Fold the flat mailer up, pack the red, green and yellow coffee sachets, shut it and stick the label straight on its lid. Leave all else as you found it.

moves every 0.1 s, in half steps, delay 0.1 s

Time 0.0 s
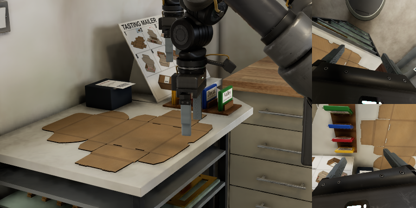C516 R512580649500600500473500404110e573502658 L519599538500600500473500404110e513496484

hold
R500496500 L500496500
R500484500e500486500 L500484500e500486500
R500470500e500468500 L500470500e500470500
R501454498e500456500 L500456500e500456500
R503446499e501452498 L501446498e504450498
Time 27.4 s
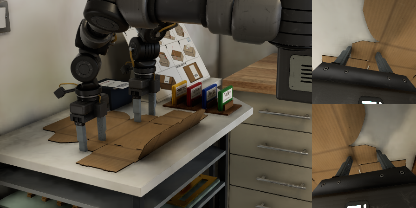C516 R488624634498600497551504586072e546528637 L454624578502600503550496586072e476525525

R494476490 L509476512
R495472485 L511472513
R493474484 L511474513
R497490494 L504490505
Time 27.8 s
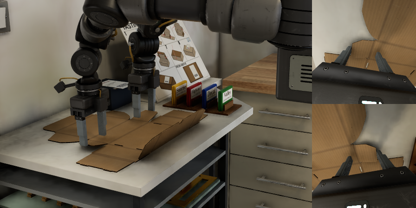C516 R487619634498600497551504586072e547525637 L455619578502600503550496586072e476523525

R502510504 L498510496
R505528507 L495528493
R502532504 L496532495
R499522497 L502522501
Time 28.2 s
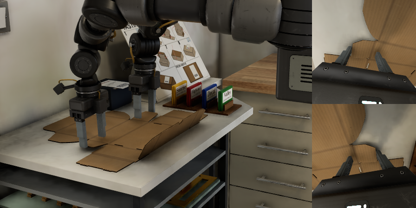C516 R488622635498600496550505586070e547526638 L454622578503600504551495586070e476524524

R497506494 L506508506
R496492491 L507502508
R493484489 L507502508
R490474485
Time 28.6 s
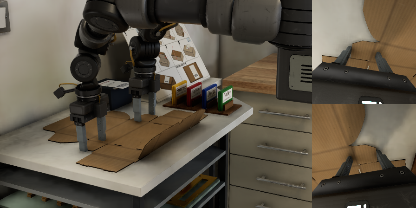C516 R488623634498600496551504586072e547527638 L454624578502600504551496586072e476526524

R488468481 L507500508
R487464474
R484466468
R481468461
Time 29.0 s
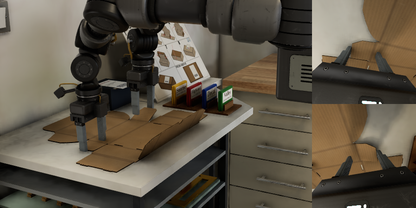C516 R486616633498600497551503586073e546524636 L454624578502600503550496586072e476526525

R479478460496500502474
R485502470500500500500 L504500509
R492524482502498497460 L505500507
R496534491502498497460
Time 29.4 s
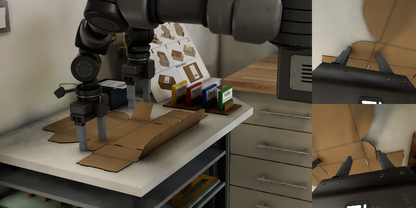C516 R484611629499600501552499586066e544520631 L455624577502600504550496586072e476526525

R496540486496498500460 L502502508
R494544483490498501460
R495546485489498503472
R494508506 L498494508
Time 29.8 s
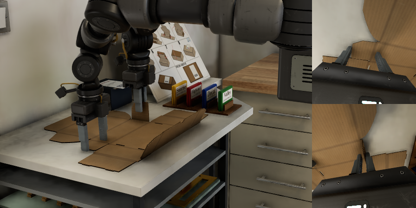C516 R485616628502600502550498586006e542524627 L455624578502600504551496586070e476526525

L507484511
R499500497 L511472513
R498500496 L511468518
R496500495497500501500 L512466523
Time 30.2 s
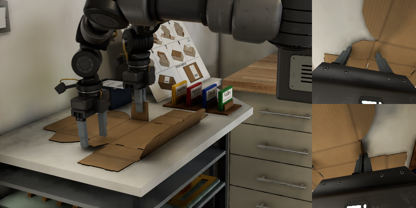C516 R485616629501600501550499586002e543524629 L455620579502600504550496586071e476524525

L514466527
R495500493 L520468533
L521478535501502498475
L515498525497500501500
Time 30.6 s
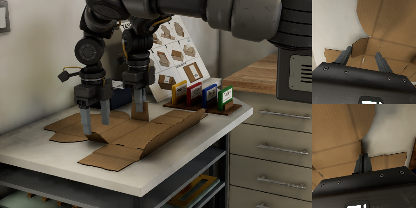C516 R485616629501600501551498586002e543524629 L458613583502600504551496586071e478519527

L505516507494500503460
L498522496494500503471
L495516493497500501462
L495514493
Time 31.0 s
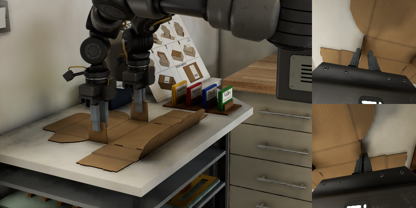C516 R484616629500600500551500586002e543524629 L459615585500600500551500586024e480520532

L494506494
hold
hold
L500504500
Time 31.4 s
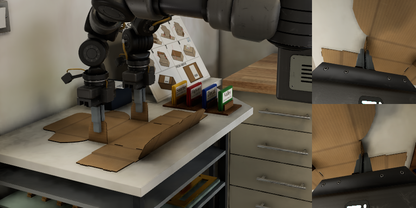C516 R485616629500600500551499586002e543524629 L458616584500600499551500586002e480521532

hold
hold
L500500500
hold
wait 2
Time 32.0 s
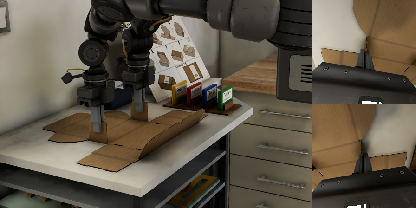C516 R484616629500600500551499586002e543524629 L458616583500600500551500586002e480521531

L500500500
hold
hold
hold
L500500500500500500514
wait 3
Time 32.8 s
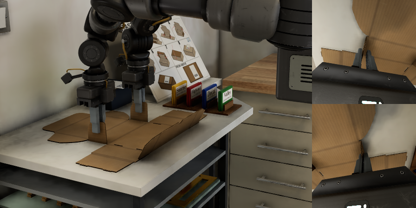C516 R484616629500600500551500586002e543524629 L458616583500600499551500586016e480521531

hold
R504498500505500507500 L505500499499500497500
R508496498513500521500 L513500494499500495500
R511492497519500532500 L518500492495500493500
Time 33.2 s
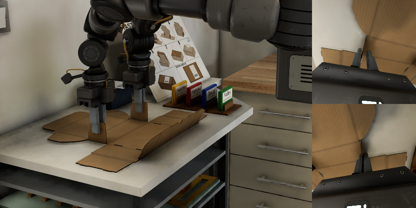C516 R485616628497600503551499586002e544523631 L458616583502600499550500586016e480521531

R512492495518500536500 L519500490493500492500
R511492493520498537500 L519500490494500490500
R511492493520498537500 L518502489494500490500
R510494490521498535500 L519502488496500491500
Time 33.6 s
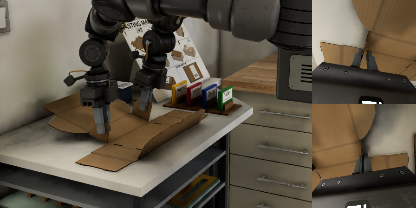C516 R487614627473595516551500586002e550518643 L462616581508600496550500586016e480521532

R512494491521500535500 L519502488494500490500
R514496492521500535500 L518504489494500490500
R513498494520500537500 L517504491493500492500
R512502495521500535500e484514477 L517506491493500492500
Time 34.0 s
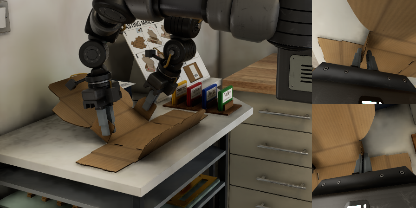C516 R489613626451583529551500586002e552517645 L466617579514599492550500586016e480522533

R513502494523500536500e479528469 L517506491494500490484
R508500493519498527500e482532476 L511506493
R505502496510498515500
hold
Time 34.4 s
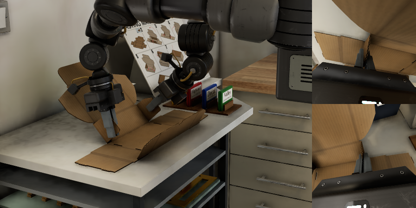C516 R492613625436567538551500586002e549522642 L468618577519598489550500586003e481523534

R500502500502500501538
hold
L501498503501500498500
R500500500
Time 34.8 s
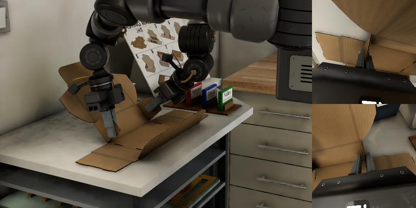C516 R492613624435566538551500586022e549523641 L469618577519597488551500586002e481523534

hold
hold
hold
R514482496
R536456491500500500538
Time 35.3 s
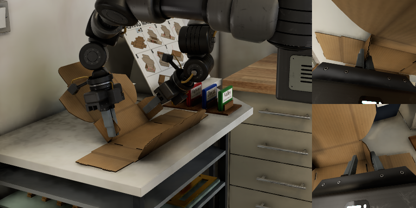C516 R492613624435566538551500586040e548523641 L469617577520597488551500586002e482523535

R553440484495506501500e497438477 L501504498506500510500
R561438482490516501500e489416447 L505506496513500526500
R558452487481532501500e490410434 L507508492521500535500
R551474492472548500500e495424441 L507508492525500540500
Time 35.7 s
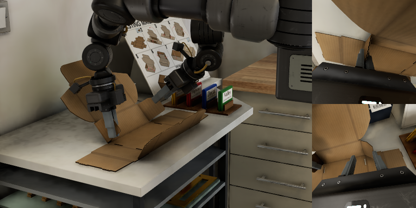C516 R501603622436567538554503584057e548512636 L469618577513599491551501586002e479522530

R542492499465556501500e501446462 L506510494525500540500
R537502503463558500500e506468490 L507510500523500541500
R539504504462558499500 L506510501522500538500
R538504501462558499500 L504510500520500537500
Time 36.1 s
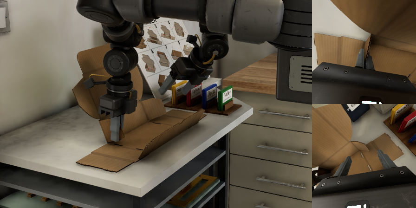C516 R510600621450575543579520558078e548500629 L470620576486599509550500586002e474521518

R538502499462558501500 L504512498521500535500
R535502495464558502500 L504512498519500534500
R535504495463556500500 L501512498514500527500
R535504495463556500500 L502510501
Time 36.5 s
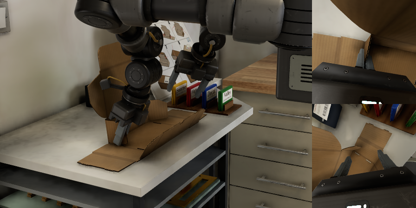C516 R517600621466586539594531515078e551499636 L471622576463590522550500586002e473523516

R536504498462556501500e531498550 L500516500
R535502495462558501500 L500520500
R532500493463556500500 L498520499
R532502493463556500500
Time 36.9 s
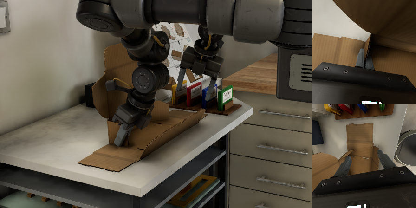C516 R524601620477593528592530475078e557499646 L472622576458587525551500586003e473525517

R522502499472542500500
R509502501484522500500
hold
hold
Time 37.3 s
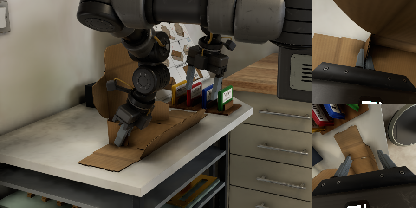C516 R530601619483598513577521439078e564501655 L472622576457587525551500586003e473525517

hold
hold
hold
R496500502
R494500503
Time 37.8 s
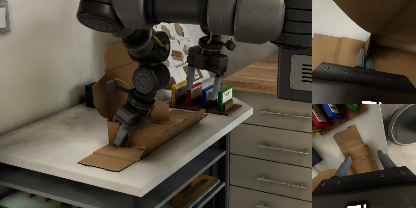C516 R530601619484598513576521439078e564501656 L472622576457587525551500586003e473525517

hold
hold
R497508501
R498538503 L498524499
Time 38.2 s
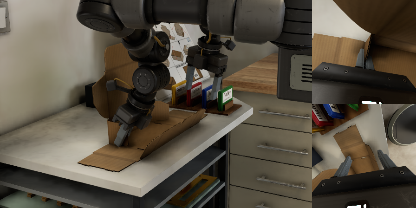C516 R529601619484598513577521439078e564501656 L472622576457587525551500586003e473525517

R494572506500498500500 L498526499
R484582512
R470568520e487552499 L498528499500500500500
R453540528
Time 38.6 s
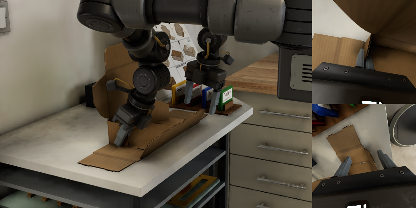C516 R528614620484598512577521440078e562511656 L472622576457587525551500586003e473525517

R439516534
R430502538
R427500534
R433502500
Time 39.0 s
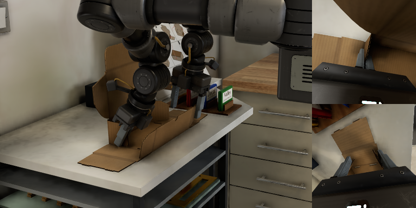C516 R517617627484598512577520440079e561515657 L472622576457587525551500586003e473525517

R439502462e460500449
R446502434
R451502425
R453504422
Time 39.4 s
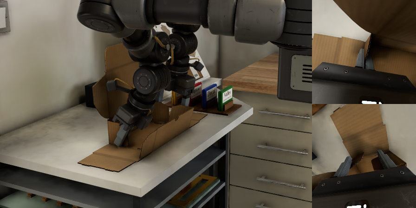C516 R506617619484598512577521440078e554516648 L472622576457587525551500586003e473525517

R456502424500500500500
R479502444
R505502468
R521502484
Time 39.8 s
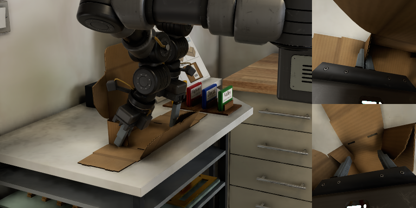C516 R500617607484598513577521440078e547518636 L472622576457586526551500586003e473525517

R520496493
R506468506
R490434522501498498496e516444509
R482418531504490498500e519428507
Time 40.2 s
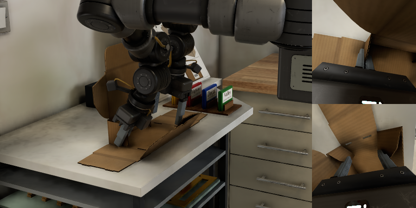C516 R503612606483598513577521440078e547516637 L472622576457586526551500586003e473525517

R485426533508478498500
R494458527518460497500
R501488522525444496500
R505506515528436495500
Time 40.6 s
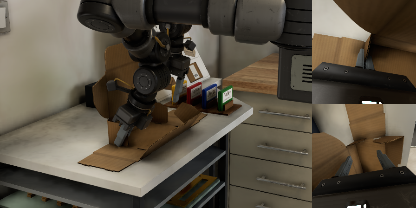C516 R502600611481597518588525459074e551504638 L472622576457586525551500586003e473525517

R505510515528434495500
R506512513530434496500
R506512513530434496500e497486485
R506510513530434496500e499484486
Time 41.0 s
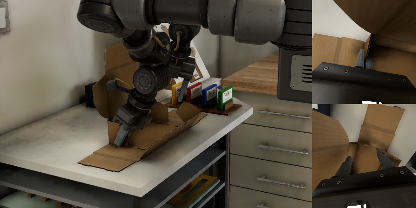C516 R504601614473593527596526508074e550501635 L472622576457586526551500586002e473525517

R505510512528436495500e500488488
R505510512528434495500
R505512512529434494500
R505512512528436495500e504516521
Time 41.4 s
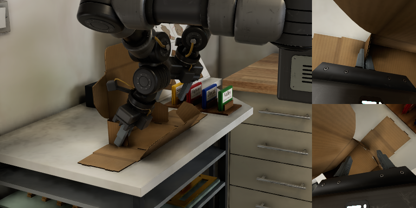C516 R506603616462588530582516555074e550499633 L472622576457586526551500586002e473525517

R505516507528438495500e503526527
R503536506523448497500e499544530
R501556505515462497500e495568529
R500570504508480498500e492580526
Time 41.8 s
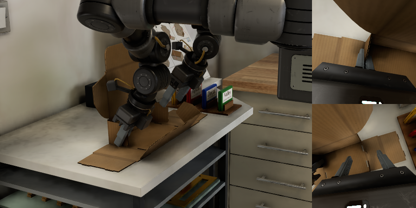C516 R507608617453583529554502584074e551503637 L472622576457586526551500586002e473525517

R496570502e493578519
R495558501e496566514
R495540501e503548515
R490520506e503526511
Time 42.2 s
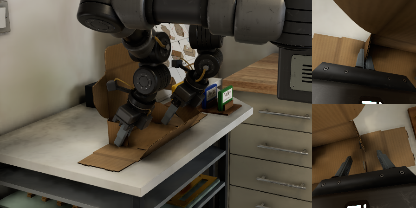C516 R507620617452583528550499587074e549518641 L472622576457586526551500586002e473525517

R482512508499500502491
R472508512
R470508512500500500481
R468508511
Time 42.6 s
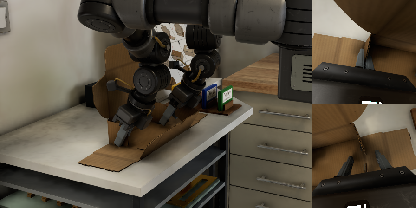C516 R505620618452584527549500587059e550521644 L472622576457586526551500586003e473525517

R468508511501502503484
R466510510
R467512513502502504486
R470512512
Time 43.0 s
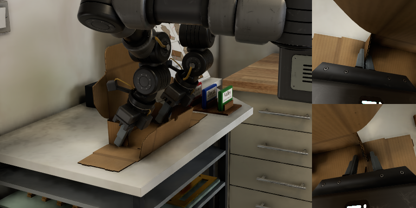C516 R500620620453584526549500587029e551521645 L472622576457586526551500586002e473525517

R472512512
R475510511
R478508510502502504494
R487506506
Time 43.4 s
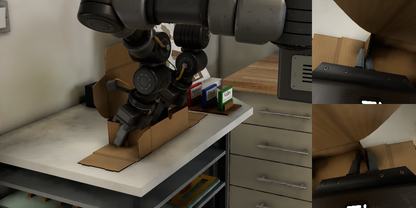C516 R496621622452584527549500587017e551522645 L472622576457586526551500586002e473525517

R497508501501502503484
hold
R499506497
hold
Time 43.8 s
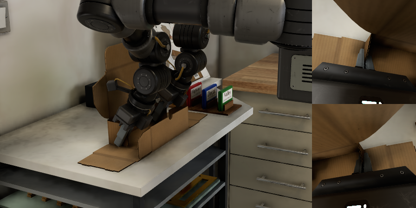C516 R496621623452583528550500587002e551522645 L472622576457586526551500586002e473525517

R498508496
R498516496
R498524496
R498526496
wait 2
L498514499
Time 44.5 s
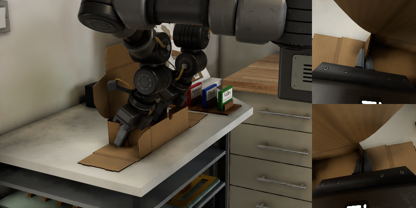C516 R496621623452583528550500587002e551523645 L472622576456586526551500586003e473525517

L498504499499500497532e502490501
L497502501e501490505
Le500498500
hold
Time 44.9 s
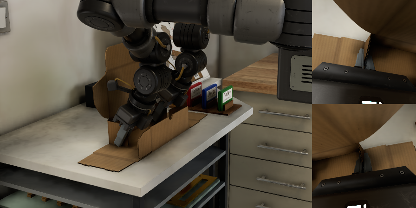C516 R496621623452583528550500587002e551523645 L472622576456586526551500586014e473524518

hold
hold
L497498501
L507468495
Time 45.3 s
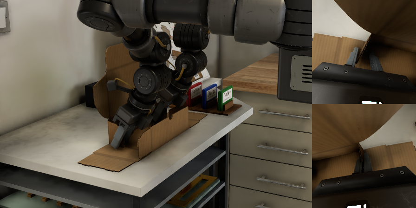C516 R496621623452583528550500587002e551523645 L472622576457586526551500586035e473524518

L519436488499498497540
L524418482502490497540
L528422475504478493540e513426501
L519448472510456487540e513444505
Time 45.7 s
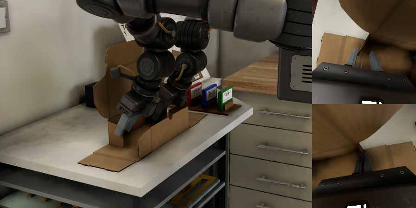C516 R496621623452583528550500587002e551523645 L476611573457587525549498587037e474516516

L507476472514438480527
L500496472518428478500
L498502471518426478500
L502504473518426478500e497494489
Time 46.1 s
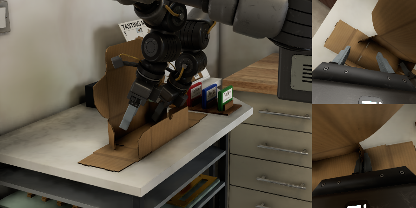C516 R496621623452583528550500586002e551523645 L479604567459589518512486598078e475508516

L501502475518428478500e503476490
L501500475518428478500e501476482
L502502473516428477500e494490471
L503502474518428478500e489502463
